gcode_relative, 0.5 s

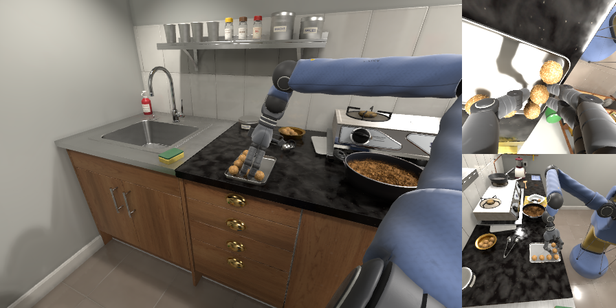R 561 -564 34, 15 34 -93, -66 74 17, 30, tips 0 -28 177, 15 24 178, -15 25 178. Base. Head -43 26. Camera 120 -70 422, 66 -61 -44, -68 -73 0

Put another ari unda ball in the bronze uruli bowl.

G91 G1 X-0.4 Y-1.3 Z17.5 A0.0 B0.1 C-0.5 S13.3
M100 (thumb) 0.0 4.9 -0.2
M100 (index) 0.0 -3.4 -1.1
M100 (middle) 0.0 -2.8 -0.5
